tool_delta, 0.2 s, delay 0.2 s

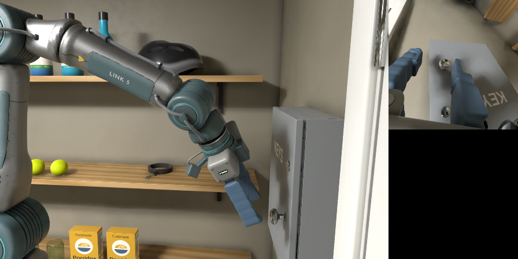R 124 245 611, 52 82 24, 11 -34 93, 63. Camera 378, 0 16 99, 100 0 0

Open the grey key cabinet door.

R498500505
